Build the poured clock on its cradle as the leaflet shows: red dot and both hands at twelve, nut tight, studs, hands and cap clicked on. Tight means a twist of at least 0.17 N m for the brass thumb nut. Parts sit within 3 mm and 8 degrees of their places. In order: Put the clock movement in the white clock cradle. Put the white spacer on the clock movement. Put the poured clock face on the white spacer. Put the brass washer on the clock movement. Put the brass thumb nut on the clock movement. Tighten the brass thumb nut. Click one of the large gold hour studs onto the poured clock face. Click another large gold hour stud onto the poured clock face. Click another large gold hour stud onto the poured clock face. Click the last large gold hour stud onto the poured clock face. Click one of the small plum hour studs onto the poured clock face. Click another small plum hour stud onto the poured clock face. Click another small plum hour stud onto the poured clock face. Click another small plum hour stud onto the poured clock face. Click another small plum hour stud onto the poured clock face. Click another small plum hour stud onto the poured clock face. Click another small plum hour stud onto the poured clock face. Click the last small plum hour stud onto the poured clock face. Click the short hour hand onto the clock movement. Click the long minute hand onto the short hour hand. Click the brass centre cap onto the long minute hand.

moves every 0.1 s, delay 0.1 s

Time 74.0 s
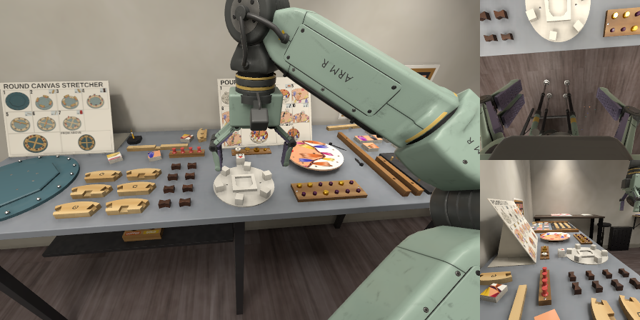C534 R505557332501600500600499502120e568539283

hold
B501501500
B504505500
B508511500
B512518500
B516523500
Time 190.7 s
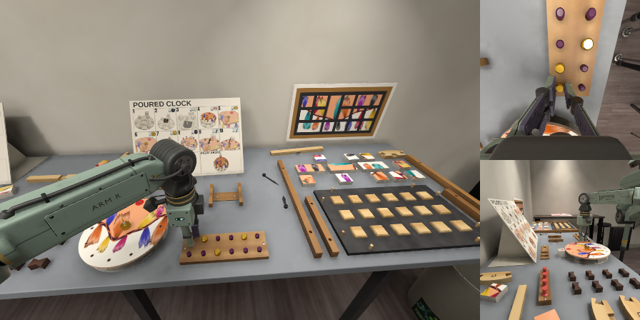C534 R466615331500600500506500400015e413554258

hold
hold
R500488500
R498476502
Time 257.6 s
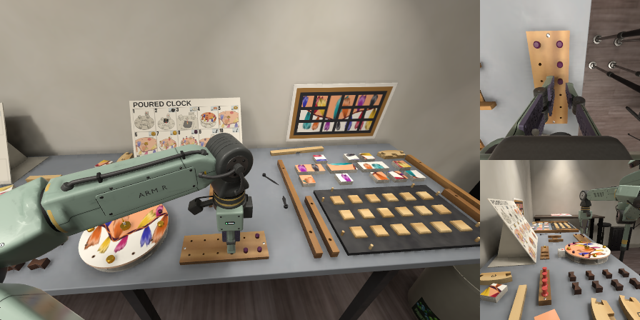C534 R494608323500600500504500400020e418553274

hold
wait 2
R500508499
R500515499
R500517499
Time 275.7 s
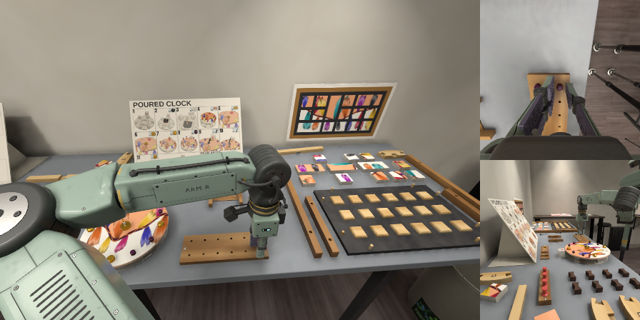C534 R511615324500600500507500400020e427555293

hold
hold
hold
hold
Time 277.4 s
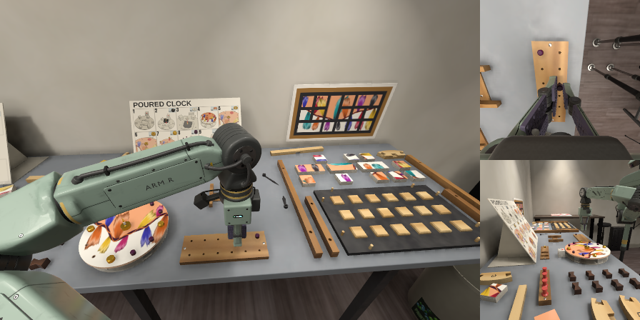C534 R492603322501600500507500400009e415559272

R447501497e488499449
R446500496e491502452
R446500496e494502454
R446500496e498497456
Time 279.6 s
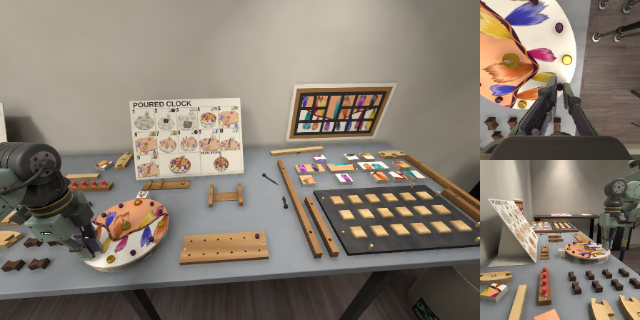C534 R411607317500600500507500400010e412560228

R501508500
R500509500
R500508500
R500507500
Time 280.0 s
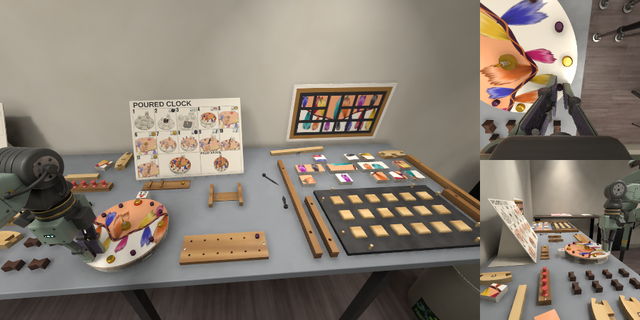C534 R411609317500600501507501400009e412561228

R500510500
hold
hold
R500506501
R500503501
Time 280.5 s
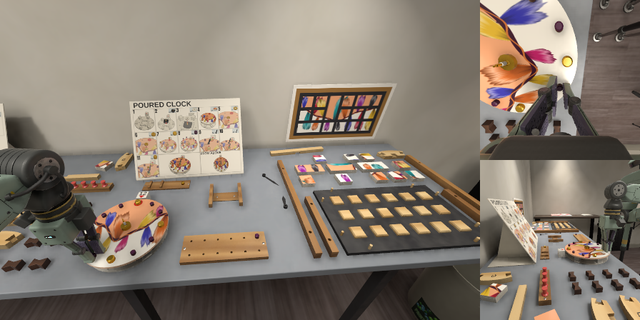C534 R411609317500600501507501400009e412562228

R500500500
R500498500
R500497500
hold
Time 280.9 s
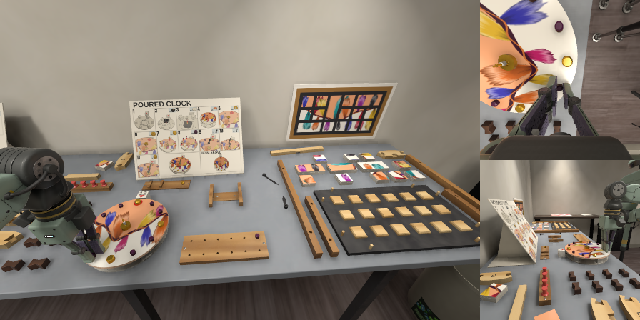C534 R411609317500600500507500400009e412562228

hold
hold
hold
R499501501500501500500e501497500
R498502501500502500511
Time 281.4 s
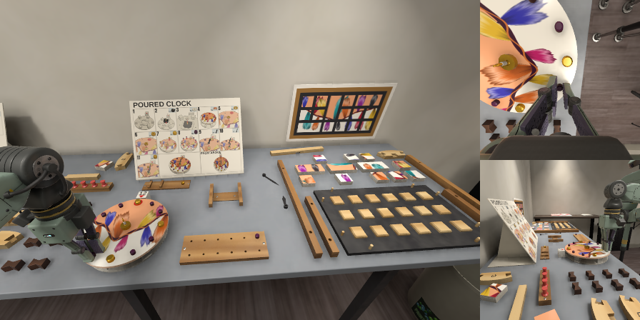C534 R411608317500600500506500400009e412561228

R499502501500502500500
hold
hold
hold
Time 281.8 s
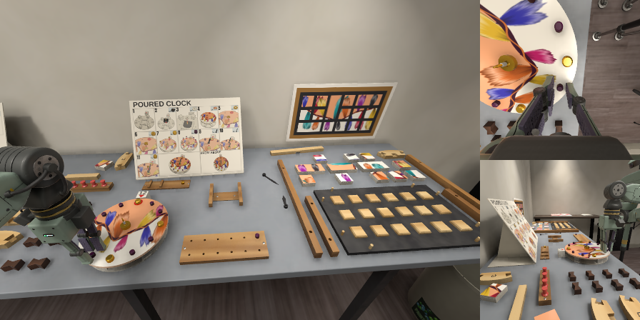C534 R410609317500600500505500400021e412561228

hold
R507492501
R517484503
R534486506e501490507
R548495508e501489511
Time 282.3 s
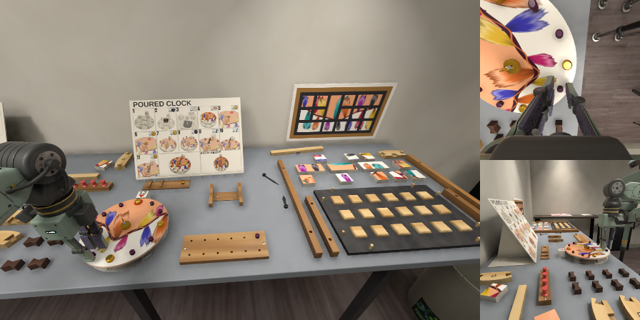C534 R415605318500600500505500400021e412558229

R555500510e500490514
R556500510e500490519
R556500510e501489523
R557500510e502488527
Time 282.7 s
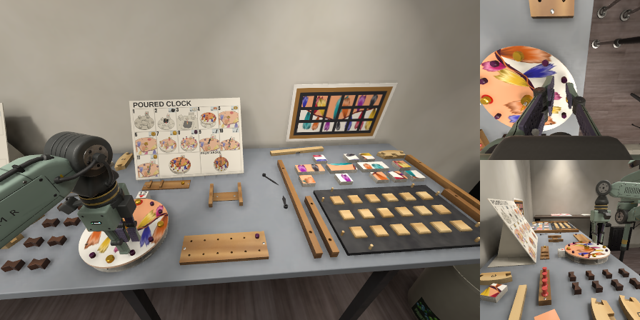C534 R435605321499600500505500400021e413555234

R557500510e503487530
R556500510e503490534
R557500510e500503542
R555500510
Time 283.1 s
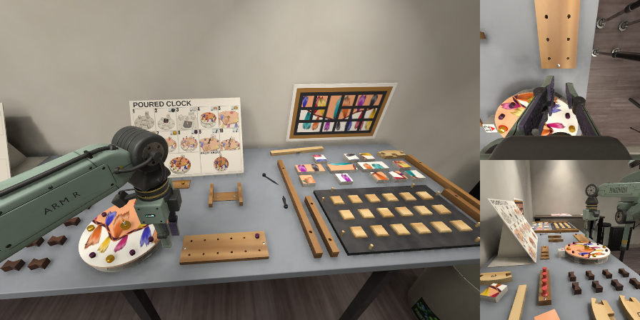C534 R461605326499600500505500400021e414550252

R556500510
R556500510e510502552
R556500510e513504553
R555501510e519499551
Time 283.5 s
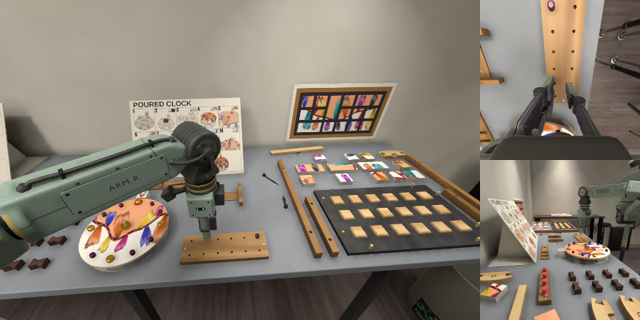C534 R484605330499600500505500400021e418551273

R557500510e523503555
R554501509e525504552
R540507507
R523511504
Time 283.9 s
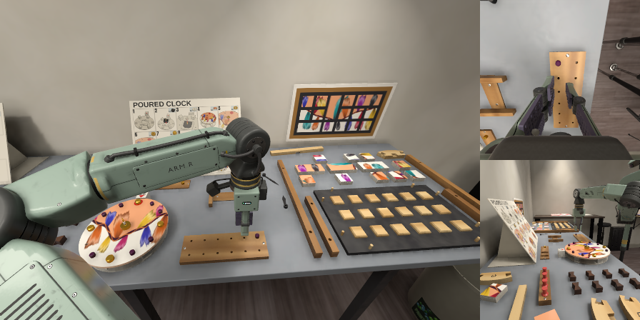C534 R505605333500600500504500400021e426551289

R511509502
R504505501
hold
hold
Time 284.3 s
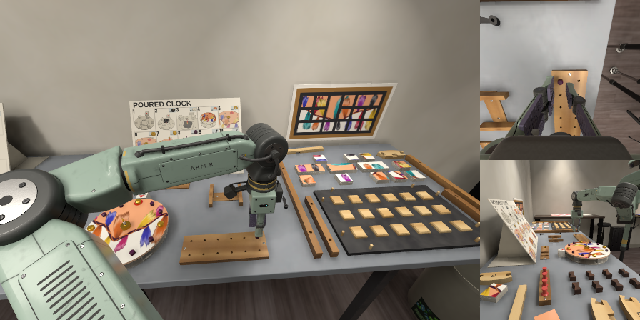C534 R511608334500600500505500400021e430551295

hold
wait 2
R500507499
R500514499
R500516499
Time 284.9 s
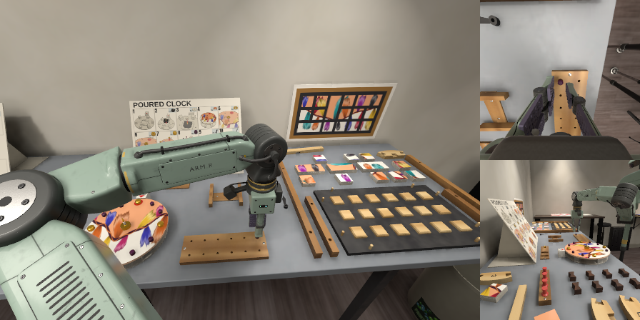C534 R511610334500600500505500400021e429553296

R500513499
R500508499
R500503500
hold
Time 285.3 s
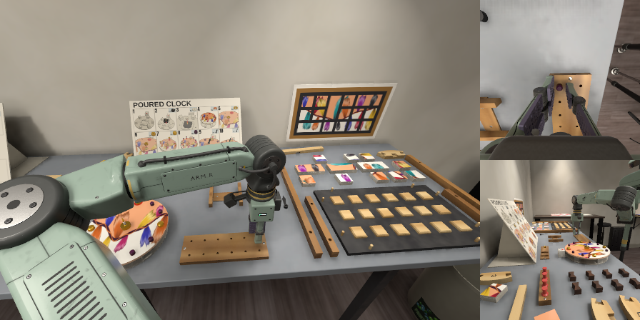C534 R511615334500600500505500400021e429555296

R500500500500500500480
hold
hold
hold
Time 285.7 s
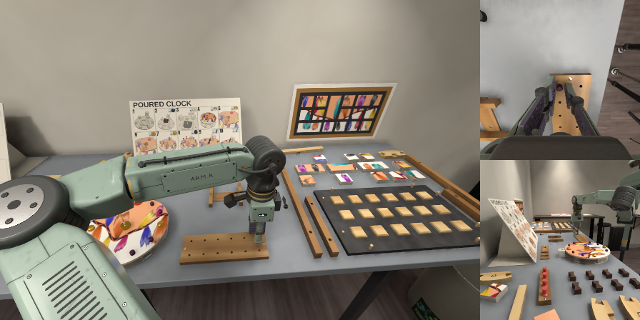C534 R511615334500600500505500400010e429555296

hold
hold
hold
hold
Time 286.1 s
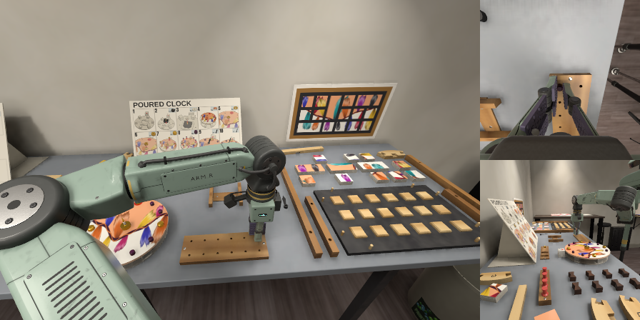C534 R511615334500600500505500400009e429555296

hold
hold
R499486500e502491497
R496473500e501486492
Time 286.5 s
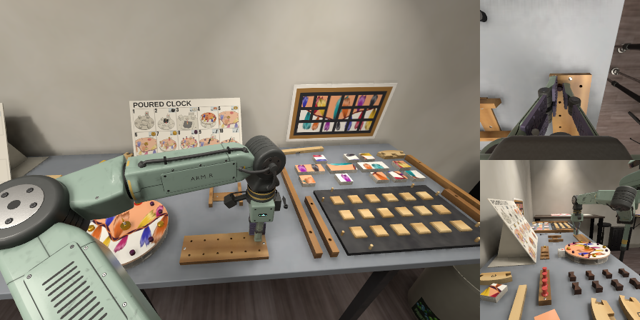C534 R511613334500600500505500400009e429554296

R481470499e491491481
R463478497e480501469
R449488496e474509461
R443496495e474514457
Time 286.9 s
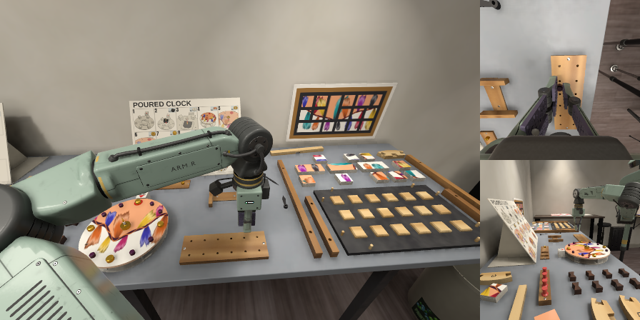C534 R498603333501600500505500400009e422553284

R442500495e476516456
R443501495e481515458
R443500495e484515459
R443500495e489504457
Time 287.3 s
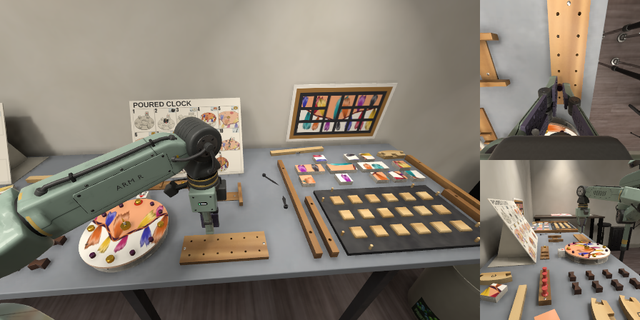C534 R474603331501600500505500400009e413560266

R443500495e494494456
R443500495e496498462
R442501495e496508468
R442501495e499500469
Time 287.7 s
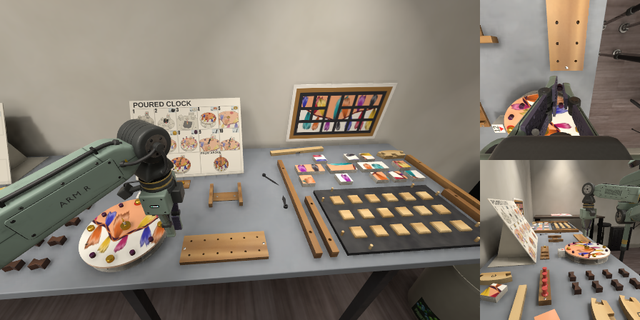C534 R450603329501600500505500400009e411560249

R444500495e502491472
R443499495e502494477
R441500495e500503482
R441501495e499507487
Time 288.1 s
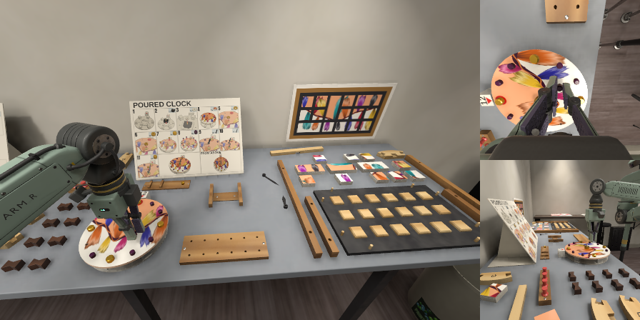C534 R426603327501600500505500400009e411560240

R444500496e499506492
R446501495e499506495
R459506497e499506498
R474511498
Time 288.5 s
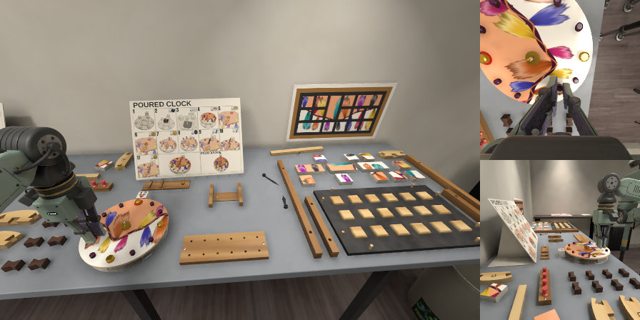C534 R405604325501600500505500400009e410562237

R487509500
hold
hold
hold
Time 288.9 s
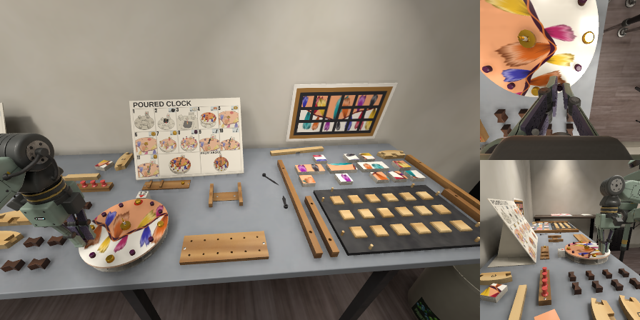C534 R402606325500600500505500400009e410564237

R500500500
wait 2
R500504501
R499508501
R499509500
R500508500
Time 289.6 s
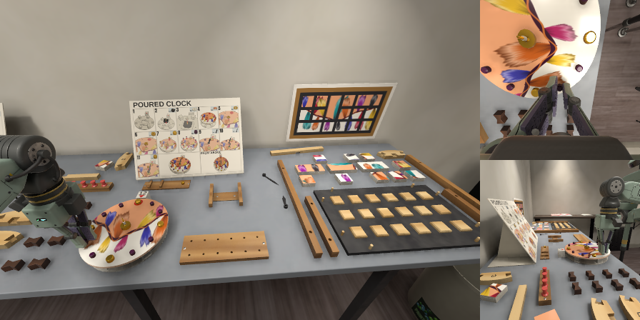C534 R401608325500600500505500400009e410565237

R501508500
R500510500
R500510500
R500509500
